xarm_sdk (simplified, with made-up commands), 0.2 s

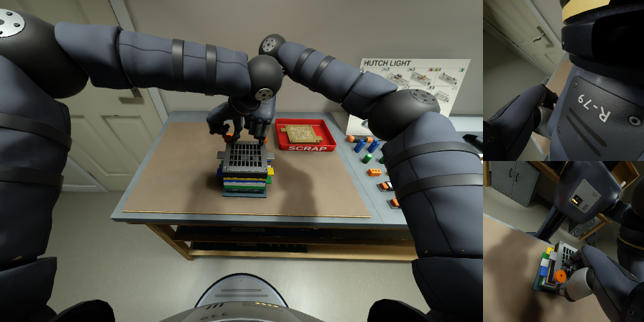R 503 -64 153, -1 1 -100, -96 27 2, 13, tips 15 27 124, 15 66 125, 7 43 74, -10 40 66, -22 39 59. L 508 37 154, 1 0 -100, -59 -81 0, 11, tips 14 -28 124, 15 -65 125, 6 -44 74, -10 -40 66, -21 -39 59. Base. Head 0 48. Camera 130 0 466, 67 0 -74, 0 -100 0
right.set_servo_cartesian([503.3, -64.2, 153.3, 179.1, 0.5, -105.9])
right.set_gripper_position(112)
right.move_thumb(15.1, 27.0, 124.2)
right.move_index(15.3, 65.9, 125.3)
right.move_middle(6.6, 43.2, 73.6)
right.move_ring(-10.1, 40.0, 65.7)
right.move_little(-21.6, 39.4, 59.2)
left.set_servo_cartesian([508.2, 37.0, 154.5, -179.9, -0.3, -36.4])
left.set_gripper_position(101)
left.move_thumb(14.4, -28.2, 124.2)
left.move_index(15.5, -65.4, 125.4)
left.move_middle(6.3, -43.8, 73.9)
left.move_ring(-9.7, -40.4, 66.0)
left.move_little(-21.0, -39.4, 59.4)
base.move(0.0, 0.0, 0.0)
head.move(-0.1, 48.0)

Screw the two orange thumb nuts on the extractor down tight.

right.set_servo_cartesian([503.3, -64.5, 153.7, 179.8, 0.2, -105.6])
right.set_gripper_position(91)
right.move_thumb(15.1, 29.0, 123.2)
right.move_index(15.3, 62.9, 124.3)
right.move_middle(5.6, 43.2, 73.6)
right.move_ring(-10.2, 40.0, 65.4)
right.move_little(-21.2, 39.3, 58.6)
left.set_servo_cartesian([507.4, 37.0, 154.3, -180.1, -0.2, -36.2])
left.set_gripper_position(0)
left.move_thumb(16.4, -37.2, 121.2)
left.move_index(16.5, -56.4, 122.4)
left.move_middle(6.3, -43.8, 71.1)
left.move_ring(-9.7, -40.4, 63.1)
left.move_little(-21.0, -39.4, 56.6)
